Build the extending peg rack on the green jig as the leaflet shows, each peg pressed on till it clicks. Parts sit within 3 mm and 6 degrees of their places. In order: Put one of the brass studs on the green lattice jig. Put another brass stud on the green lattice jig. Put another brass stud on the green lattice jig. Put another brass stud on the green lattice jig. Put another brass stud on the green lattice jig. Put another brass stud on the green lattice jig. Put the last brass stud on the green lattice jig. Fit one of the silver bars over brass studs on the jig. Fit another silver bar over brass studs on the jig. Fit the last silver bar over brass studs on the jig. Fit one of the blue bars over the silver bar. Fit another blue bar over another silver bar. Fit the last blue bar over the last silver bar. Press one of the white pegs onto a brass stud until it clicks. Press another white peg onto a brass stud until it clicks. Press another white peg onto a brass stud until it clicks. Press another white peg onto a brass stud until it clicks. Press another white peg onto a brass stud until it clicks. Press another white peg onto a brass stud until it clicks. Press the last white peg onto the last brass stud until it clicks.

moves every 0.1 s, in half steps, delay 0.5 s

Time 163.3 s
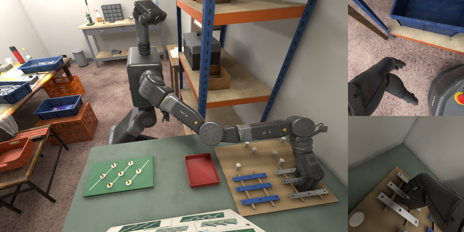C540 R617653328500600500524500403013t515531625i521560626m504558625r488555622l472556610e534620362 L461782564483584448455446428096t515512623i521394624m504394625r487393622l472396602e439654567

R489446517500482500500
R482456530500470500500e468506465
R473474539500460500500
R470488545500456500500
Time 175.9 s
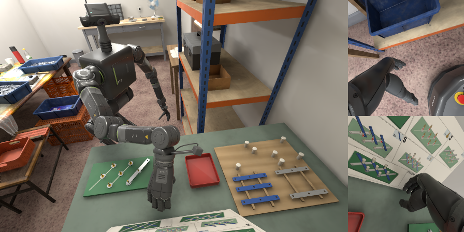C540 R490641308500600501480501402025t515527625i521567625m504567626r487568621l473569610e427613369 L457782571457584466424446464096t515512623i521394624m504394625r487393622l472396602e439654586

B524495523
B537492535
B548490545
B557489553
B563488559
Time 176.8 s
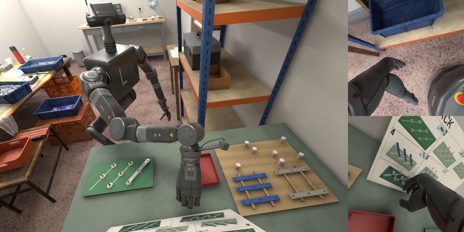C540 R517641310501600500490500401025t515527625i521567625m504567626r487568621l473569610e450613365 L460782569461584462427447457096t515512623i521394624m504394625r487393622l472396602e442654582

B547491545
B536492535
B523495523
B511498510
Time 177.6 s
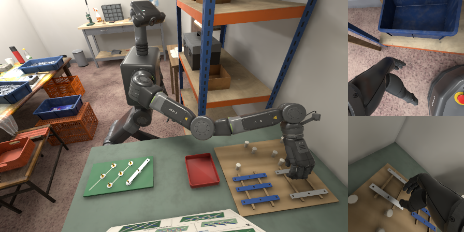C540 R610642334500600500521500402025t515527625i521567625m504567626r487568621l473569610e527613366 L476782563474584452444446437096t515512623i521394624m504394625r487393622l472396602e454654570

hold
hold
hold
hold
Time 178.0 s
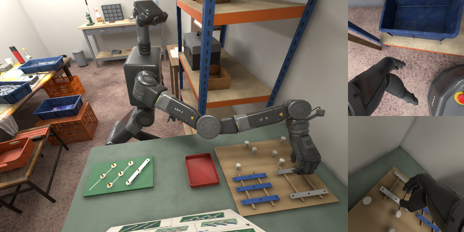C540 R613641336500600500522500403025t515527625i521567625m504567626r487568621l473569610e531614366 L476782563475584452445447436096t515512623i521394624m504394625r487393622l472396602e454654570

R506518508
R511540514500498500500
R511554514
R505548506
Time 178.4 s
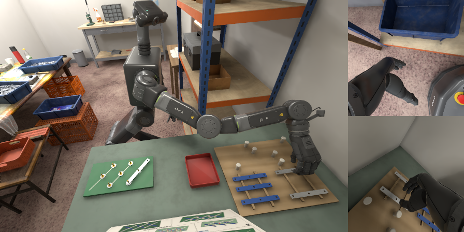C540 R614641336500600500522500403025t515527625i521567625m504567626r487568621l473569610e531613367 L476782563475584452445446436096t515512623i521394624m504394625r487393622l472396602e455654570

R500536500
R499528498
R500516500
hold
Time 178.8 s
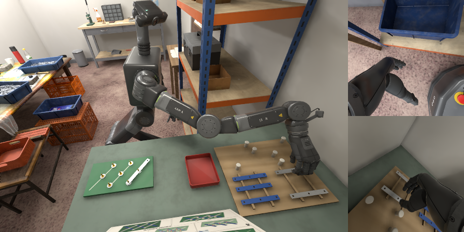C540 R615645338500600501523500403025t515527625i521567625m504567626r487568621l473569610e532614368 L476782563475584452445446436096t515512623i521394624m504394625r487393622l472396602e455654570

hold
hold
Rt500504500i500498501m500497500r500498500l500497500
Rt500506500i500496501m500494500r500496500l500495500
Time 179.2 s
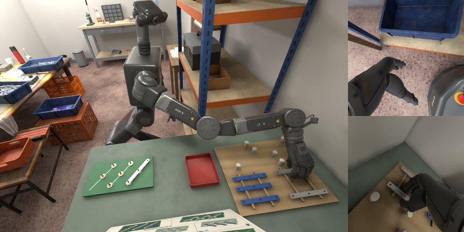C540 R615653338500600500523500403025t515527625i521567625m504567626r487568621l473569610e531618369 L476782563475584452445446436096t515512623i521394624m504394625r487393622l472396602e455654570

Rt500506500i500495500r500496500l500495500
Rt500505500i500492500m500494500r500496500l500494500
Rt500505500i500493500m500494500r500496500l500494500
Rt500500499i500498500m500497500r500496500l500494500
Rt501506498i499497498m500499499r500492500l500495500
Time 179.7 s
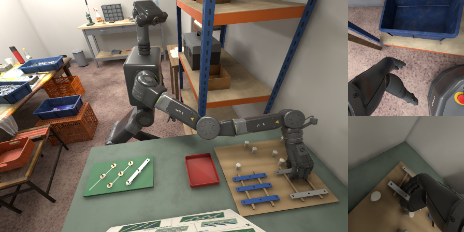C540 R615654338500600500523500403025t515527625i521567625m504567626r487568621l473569610e531618369 L476782563475584452445446436096t515512623i521394624m504394625r487393622l472396602e455654570

Rt501509497i499496498
R499498498
R499492498m501498499r501499500
R499486498
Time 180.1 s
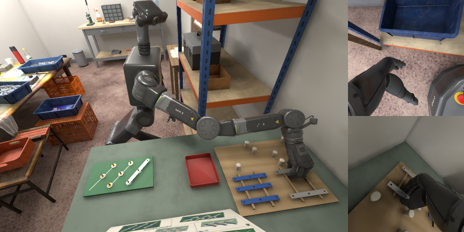C540 R615653338500600500523500403013t515532625i521561627m504560626r487562621l472561610e531618369 L476782563475584452445446436096t515512623i521394624m504394625r487393622l472396602e455654570

R500478500
R498472501500498500500
R496460501500494500500
R490450503500488500500
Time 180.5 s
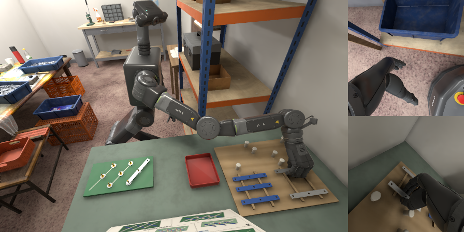C540 R615653338500600500523500403012t515533624i521561626m504559626r487556622l472556610e531618369 L476782563475584452445446436096t515512623i521394624m504394625r487393622l472396602e455654570

R479452508500478500500
R467464512500466500500
R459480515500458500500
R455488516500456500500
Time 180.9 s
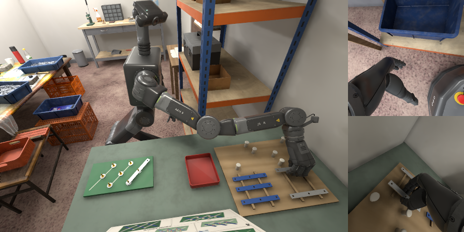C540 R615651338500600500523500403012t516533624i521561626m504559625r488556622l472556610e531617369 L476782563475584452445446436096t515512623i521394624m504394625r487393622l472396602e455654570

R453496517501456502500t499507498
R453498520501458502500e440520450
R453500520501456502500
R453500520500456500500
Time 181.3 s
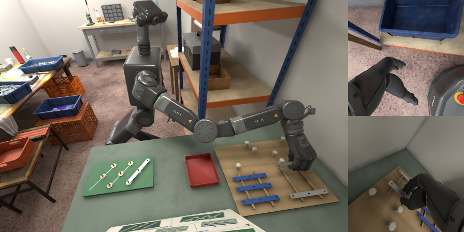C540 R612642340500600500536500407012t516533624i521561626m504559625r488556622l472556610e527619363 L476782563475584452445446436096t515512623i521394624m504394625r487393622l472396602e455654570

R453498517500456500500
R453498517503458500500
R453498517501458502500
R454500519501458502500
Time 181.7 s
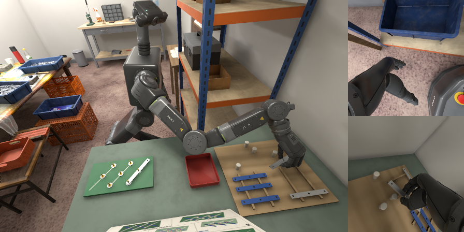C540 R603641343500600500561500421012t515533624i521561626m504559625r488556622l472556610e516625354 L476782563475584452445446436096t515512623i521394624m504394625r487393622l472396602e455654570

R454500519500458500500
R454500519503456500500
R454498519501456502500
R454498519501456502500
